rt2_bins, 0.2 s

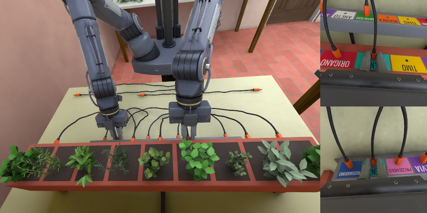R 606 -229 50, 41 0 -91, 0 100 0, 14. L 668 46 159, 42 0 -91, 1 100 0, 14. Base. Camera 867 2 583, -61 -9 -78, -1 99 -10

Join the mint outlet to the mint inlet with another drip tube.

0 128 128 128 128 128 128 255 129 128 128 129 128 128 255 127 128 128
